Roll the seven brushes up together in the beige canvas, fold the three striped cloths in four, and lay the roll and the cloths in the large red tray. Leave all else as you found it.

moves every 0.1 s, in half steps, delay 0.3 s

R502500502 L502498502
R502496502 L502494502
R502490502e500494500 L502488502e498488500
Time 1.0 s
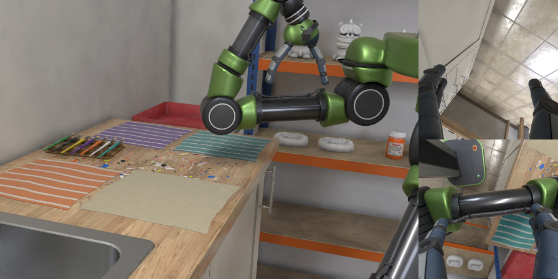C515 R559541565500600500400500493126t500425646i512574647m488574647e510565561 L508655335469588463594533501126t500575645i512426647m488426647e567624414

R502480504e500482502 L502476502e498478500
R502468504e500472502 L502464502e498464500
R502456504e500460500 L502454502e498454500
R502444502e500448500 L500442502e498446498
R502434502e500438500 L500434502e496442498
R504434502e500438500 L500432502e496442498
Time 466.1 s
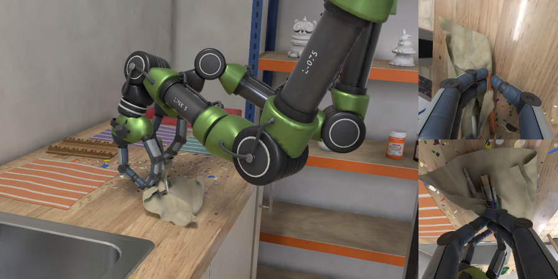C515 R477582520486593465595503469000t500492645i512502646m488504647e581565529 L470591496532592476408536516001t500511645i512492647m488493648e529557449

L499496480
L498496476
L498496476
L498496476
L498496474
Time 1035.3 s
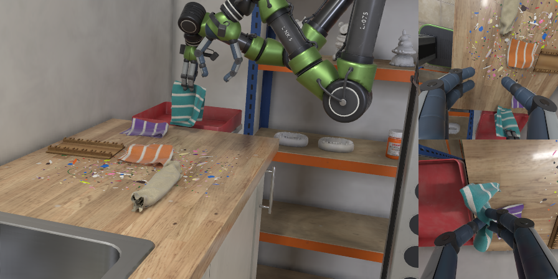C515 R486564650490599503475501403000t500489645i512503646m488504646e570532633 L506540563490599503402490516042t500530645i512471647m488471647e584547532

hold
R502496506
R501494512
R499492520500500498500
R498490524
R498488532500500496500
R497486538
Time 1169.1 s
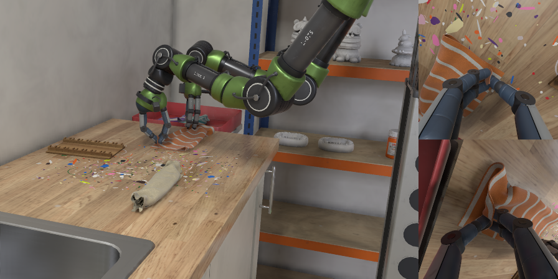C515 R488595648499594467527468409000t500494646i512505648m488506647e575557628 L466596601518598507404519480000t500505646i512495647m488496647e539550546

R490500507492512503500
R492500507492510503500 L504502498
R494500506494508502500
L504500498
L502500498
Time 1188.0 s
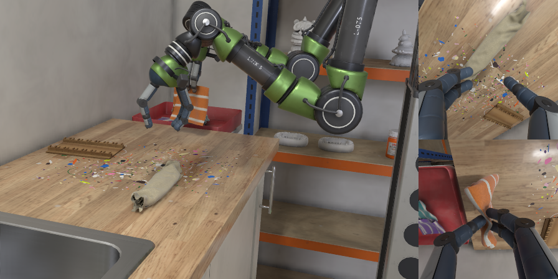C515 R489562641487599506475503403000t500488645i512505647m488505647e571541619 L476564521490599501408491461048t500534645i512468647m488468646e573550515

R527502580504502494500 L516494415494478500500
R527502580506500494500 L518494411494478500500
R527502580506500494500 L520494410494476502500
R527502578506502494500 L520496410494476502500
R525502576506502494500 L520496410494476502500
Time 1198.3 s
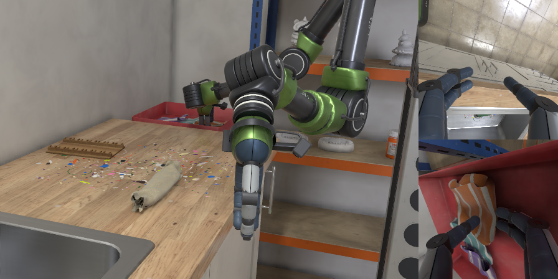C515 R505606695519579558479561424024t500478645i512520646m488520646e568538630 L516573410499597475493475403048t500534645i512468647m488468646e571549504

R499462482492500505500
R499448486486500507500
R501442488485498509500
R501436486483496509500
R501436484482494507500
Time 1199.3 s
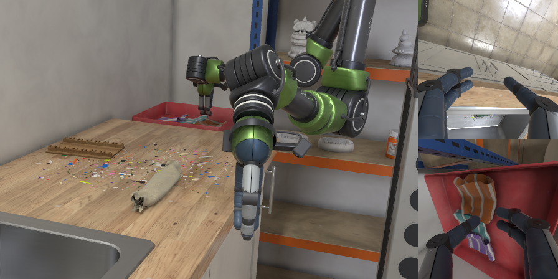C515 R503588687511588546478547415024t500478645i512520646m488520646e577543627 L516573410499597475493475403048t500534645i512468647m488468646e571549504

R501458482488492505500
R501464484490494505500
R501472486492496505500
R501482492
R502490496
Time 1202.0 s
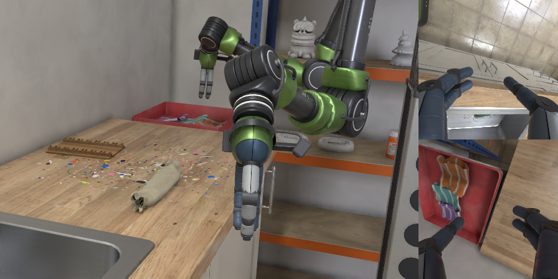C515 R498566659492595531506531405077t500452646i512546646m488546647e585546621 L516573410499597475493475403048t500534645i512468647m488468646e571549504

R484474379494462498500
R484478377494464494500
R484480377493466492500
R484482375493464490500
R486484377495466490500
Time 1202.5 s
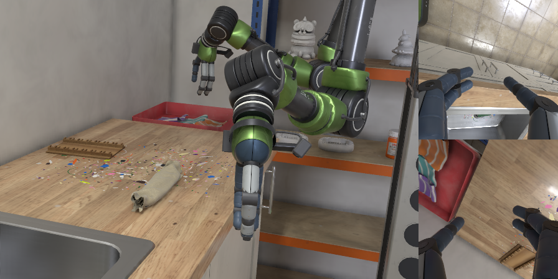C515 R494559634483596523533527410077t500452646i512547646m488546647e587547616 L516573410499597475493475403048t500534645i512468647m488468646e571549504

R486484375495466490500
R488486375495466490500
R486486375493466490500
R486488375493466490500
R484488377495466490500
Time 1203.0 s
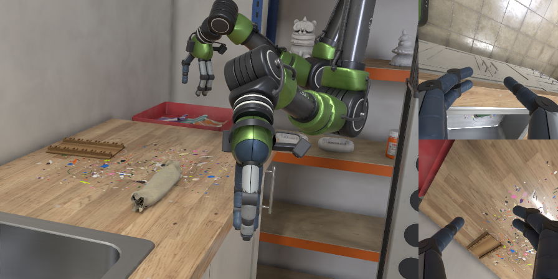C515 R490555605485598515558521421077t500452646i512547646m488546647e582544609 L516573410499597475493475403048t500534645i512468647m488468646e571549504

R484490375495466490500
R484492375495466492500
R482494375493468492500
R482496375493470492500
R480498377495472492500
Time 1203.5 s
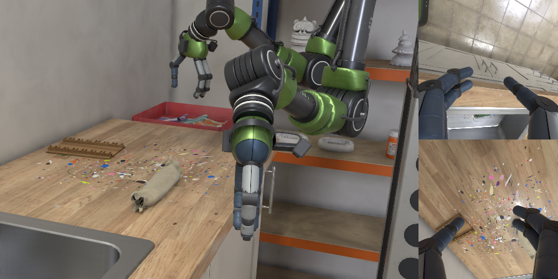C515 R486553579489599509576514437077t500452646i512547646m488546647e575540600 L516573410499597475493475403048t500534645i512468647m488468646e571549504

R480502375495474492500
R478504375496476494500
R478508375496478494500
R478510377496480494500
R478512381496480494500
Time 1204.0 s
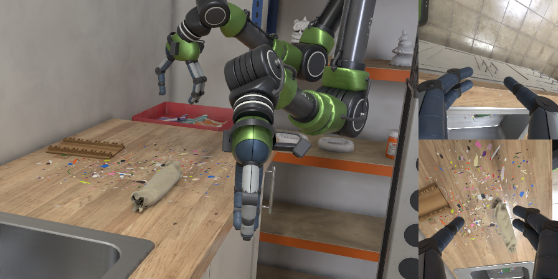C515 R482553553494600505588508454077t500452646i512547646m488546647e567533589 L516573410499597475493475403048t500534646i512468647m488468646e571549504

R481512391496482494500
R481512403496482496500
R485510421496486496500
R488508437496488498500
R493506454496492498500
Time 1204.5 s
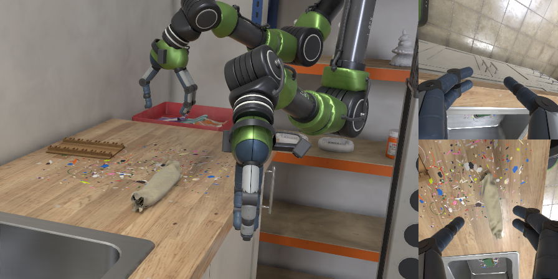C515 R477556530498600503594503466077t500452646i512547646m488546647e560521576 L516573410499597475493475403048t500534646i512468647m488468646e571549504

R496504468
R499500482498496500500
hold
hold
hold
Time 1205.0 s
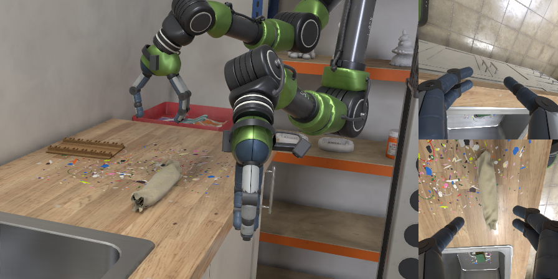C515 R474558516500600500596500473077t500452646i512547646m488546647e556512569 L516573410499597475493475403048t500534646i512468647m488468646e572549504

hold
R502502502 L502502502
R502514502e498512498 L502514502e498516498
R502532502e498530498 L504532502e498534498
R502550502e498546498 L504550502e498550498
R502562502e498552498 L502562502e500556500
R502562502e498554498 L502562502e500556500
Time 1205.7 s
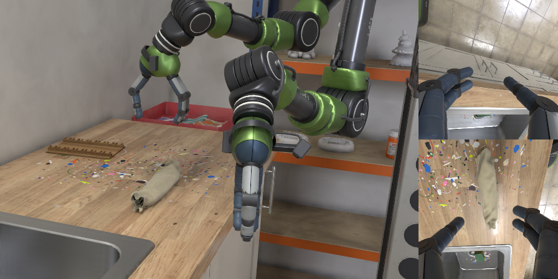C515 R474559515500600500597500474077t500452646i512547646m488546647e555512568 L516574410499597475493475403048t500534645i512468647m488468646e572550504

R504560502e498552498 L502558502e498556498
R504556504e498552498 L502554502e498554498
R504552502e498550498 L504552502e498554496
R504548502e498550498 L502548500e498554496
R504538502e498548496 L502538500e496554494
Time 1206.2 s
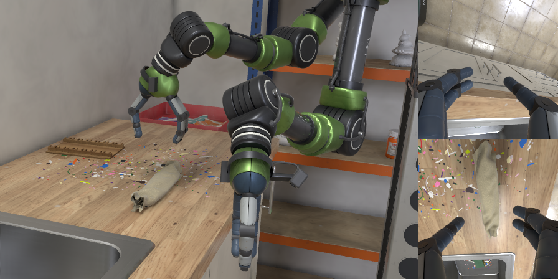C515 R474571515500600500597500474077t500452646i512547646m488546647e555522568 L516586410499597475493475403048t500534646i512468647m488468646e572560505

L502522500e496536494
R502508502
hold
hold
R504508502
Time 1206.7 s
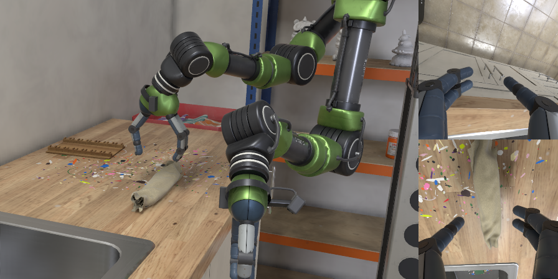C515 R474580515500600500597500474077t500452646i512547646m488546647e555533568 L516595410499597475493475403048t500534645i512468647m488468646e572571504

R504516502
R504526502
R504530502500500498500
R504536502
R504542502
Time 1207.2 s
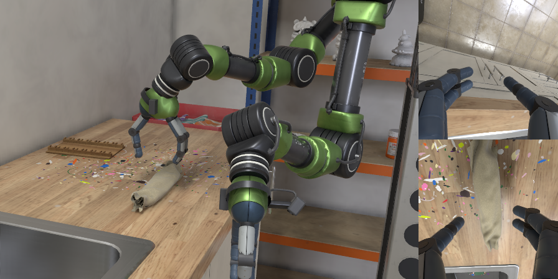C515 R474582515500600500597500474077t500452646i512547646m488546647e555534568 L516595410499597475493475403048t500534646i512468647m488468646e571572504

R504544502
R504546502
R504542502
R502538502
R502530502
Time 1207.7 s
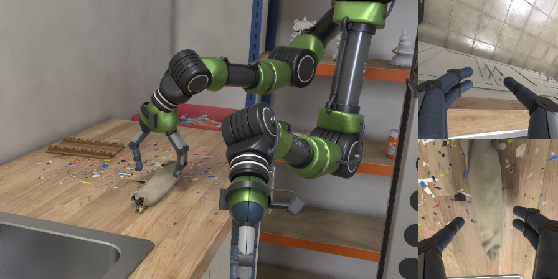C515 R474590515501600500597499474077t500452646i512547646m488546647e555534568 L516595410499597475493475403048t500534645i512468647m488468646e571572504

R502524502
R504516502
R504512502
hold
hold
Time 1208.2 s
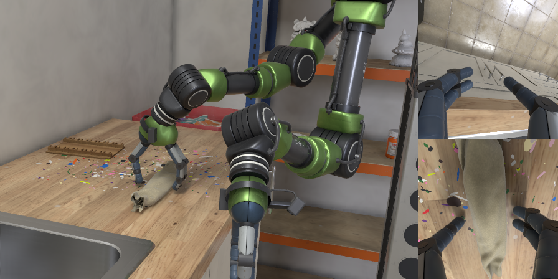C515 R474597515501600500597499474077t500452646i512547646m488546647e555534568 L516595410499597475493475403048t500534645i512468647m488468646e571572504

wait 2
Rt500505500i500495500m500495500
hold
Ri500495500m500495500
Rt500505500i500495500m500495500
Rt500505500i500495500m500495500
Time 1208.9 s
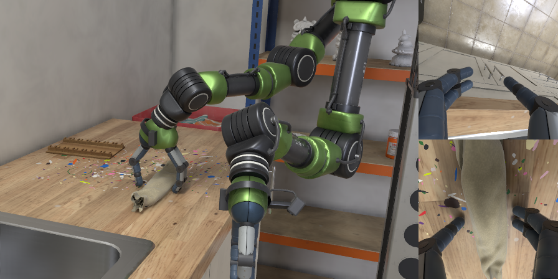C515 R474599515501600500597499474073t500454646i512545646m488545647e555534568 L516595410499597475493475403048t500534646i512468647m488468646e571572504

Rt500505500i500495500m500495500
Rt500505500i500495500m500495500
Rt500505500i500495500m500495500
Rt500505500i500495500m500495500
Rt500505500i500495500m500495500
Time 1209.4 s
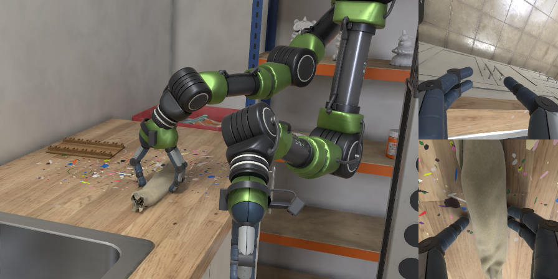C515 R474599515501600500597499474060t500461646i512538646m488538647e555534568 L516595410499597475493475403048t500534646i512468647m488468646e571572504

Rt500505500i500495500m500495500
Rt500505500i500495500m500495500
Rt500506500i500495500m500495500
Rt500506500i500495500m500495500
Rt500506500i500495500m500495500
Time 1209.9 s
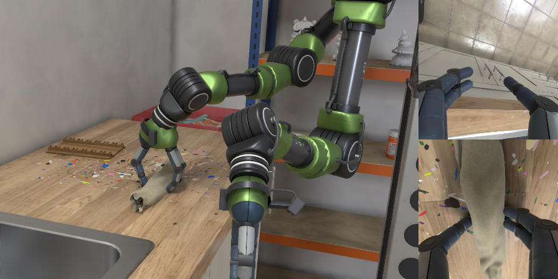C515 R474599515501600500597499474048t500467646i512532647m488531647e555534568 L516595410499597475493475403048t500534645i512468647m488468646e571572504

Rt500506500i500495500m500495500
Rt500506500i500495500m500495500
Rt500506500i500494500m500495500
Rt500502499m500494499
Ri500493499m500494499 L502498502
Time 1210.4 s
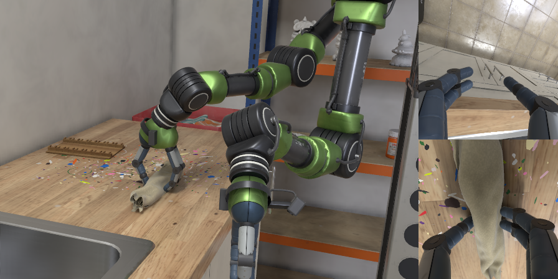C515 R474599515501600500597499474036t500473646i512527647m488525647e555534568 L516595410499597475493475403048t500534645i512468647m488468646e571572504

Rt500505498i500497499m500497499
Rt500508498i500496498m500497499
hold
Ri500496499
hold
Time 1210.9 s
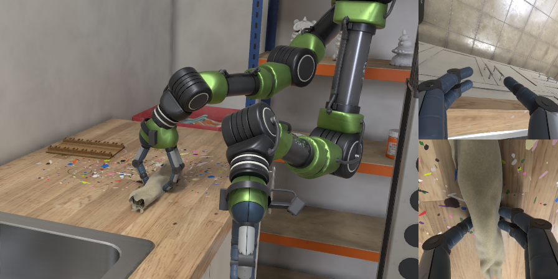C515 R474599515501600500597499474034t500473646i512525647m488523647e555534568 L516595410499597475493475403048t500534646i512468647m488468646e571572504

hold
hold
hold
hold
hold
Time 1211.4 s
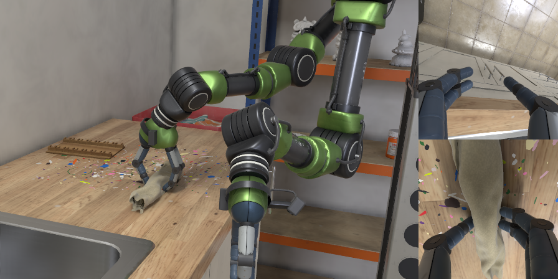C515 R474599515501600500597499474033t500474646i512526647m488523647e555534568 L516595410499597475493475403048t500534646i512468647m488468646e572572504

hold
hold
hold
hold
hold
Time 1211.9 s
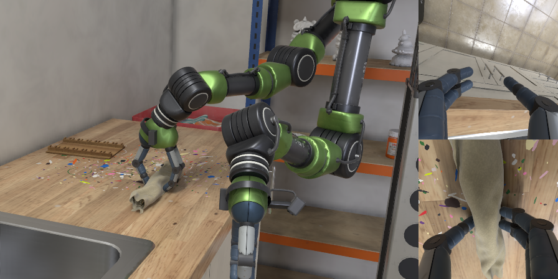C515 R474599515501600500597499474034t500474646i512526647m488524647e555534568 L516595410499597475493475403048t500534646i512468647m488468646e572572504

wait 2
R502498502m500495499
Rt500507499i500494499
R502494502
R504494502
R504490502
R504490502t500505499
R502486502i500497499m500497499
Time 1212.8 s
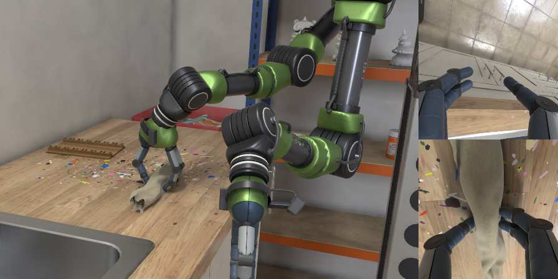C515 R474598515501600500597499474032t500475646i512525647m488523647e555533568 L516595410499597475493475403048t500534645i512468647m488468646e572572504

R502484502t500503499
R502484502t500503499m500497499
R502484502m500498500
R502482502
R502482502i500499500m500499500
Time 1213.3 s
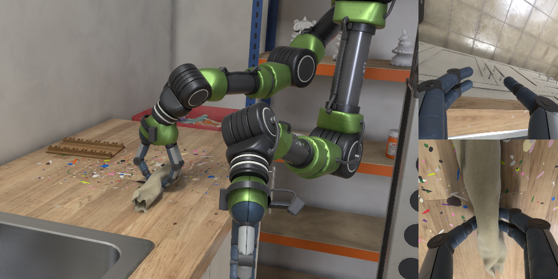C515 R474596515501600500597499474021t500481645i512520646m488519646e555534568 L516595410499597475493475403048t500534645i512468647m488468646e572572504

R502482502t500501500m500499500
R504484502i500499500
R504486502i500499500m500499500
R502486502t500501500m500499500
Ri500499500
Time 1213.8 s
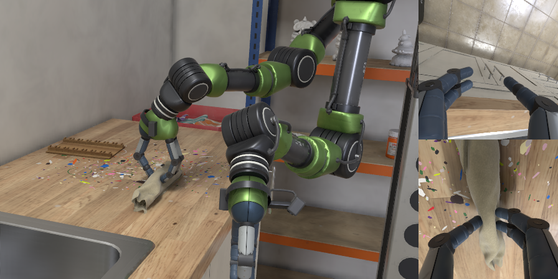C515 R474593515501600500597499474017t500483644i512519645m488517646e556534569 L516595410499597475493475403048t500534645i512468647m488468646e572572504

Ri500499500m500499500
Rt500501500m500499500
Ri500499500
R504498502m500499500
Ri500499500
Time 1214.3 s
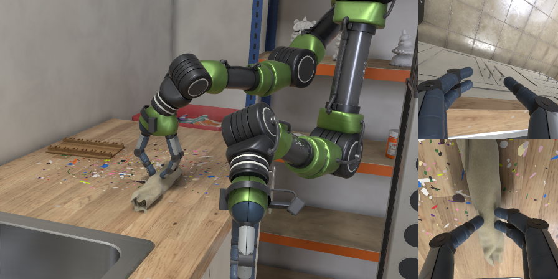C515 R474591515501600500597499474015t500485644i512518645m488516646e556534569 L516595410499597475493475403048t500534645i512468647m488468646e572572504

Rt500501500m500499500
hold
Ri500499500
Rm500499500
hold
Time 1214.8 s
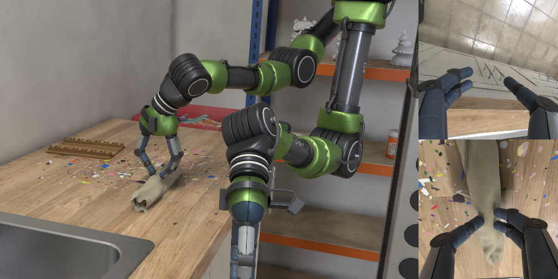C515 R474591515501600500597499474013t500485644i512516645m488515645e556534569 L516595410499597475493475403048t500534646i512468647m488468646e572572504

Rt500501500i500499500
Rm500499500
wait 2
R502496502 L502492502t500503500i500496500m500496500
R502494502t500494501i500505501m500505501 L502486502502502500500t500510500i500490500m500490500
R502490502t500481502i500517502m500518502 L500478504
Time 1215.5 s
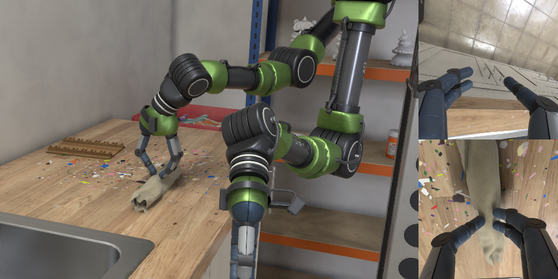C515 R474591515501600500597499474010t500487644i512515645m488513645e556534569 L516595410499597475493475403048t500534646i512468647m488468646e572572504

R502488502t500472501i500525501m500526501 L500472506502504500500
R504484502t500476500i500522500m500524500 L499464510
R504480502t500485500 L499456512500504500500
R504478502t500494500 L495448514500506500500
R504474502 L493440518500508502500
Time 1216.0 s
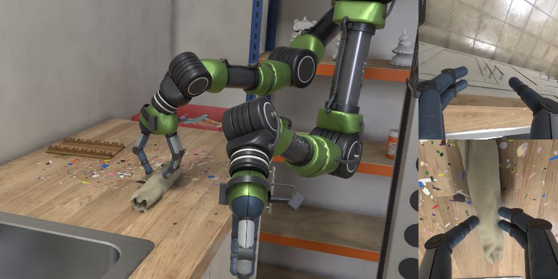C515 R474590515501600500597499475039t500472646i512528647m488527647e556534569 L516593411498597476492476403066t500542646i512459647m488459647e571572503

R505470512i500501500 L488434525502510500500
R509466521500502500500 L484432531504512500500
R513466539 L480432537504514500500
R517468551500502502500 L477434544504514500500
R520476563500502502500 L471442550502516500500
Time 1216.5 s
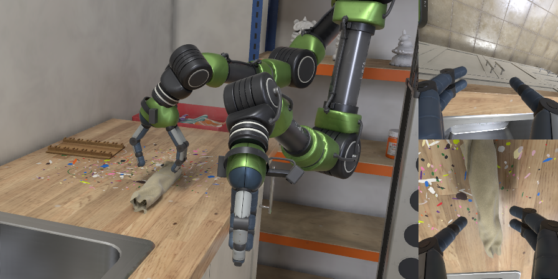C515 R474586516501600500597499474067t500457646i512541646m488542646e556535569 L514582414497597476488476404068t500543645i512458647m488458646e569571502

R523486569 L466452554502518500500
R523496571500504500500 L464464557504518500500
R523500571 L464470557504516500500
R519504567 L465478550504514500500
R518506559502502500500 L469484546502512500500
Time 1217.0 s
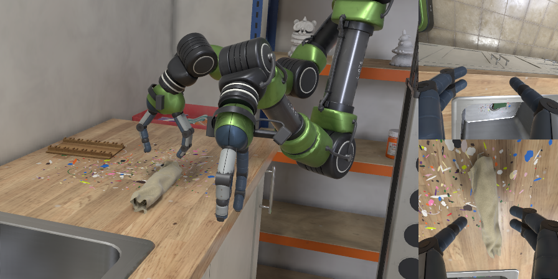C515 R477581524500600500596500473067t500457646i512542646m488542646e560543575 L509571421495598478479478405068t500543645i512458647m488458646e565570500

R515508551502502500500 L475488540502510500500
R515508543 L480492533502510500500
R512506535500502500500 L484494527
R510504525 L487496521500506500500
R507504518 L493498515
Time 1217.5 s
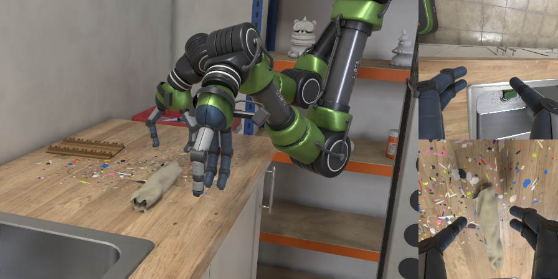C515 R480581538500600500596500471067t500457646i512542646m488542646e564551583 L501566432494598481468480407068t500543645i512458647m488458646e563570500

hold
hold
R502498502
hold
hold
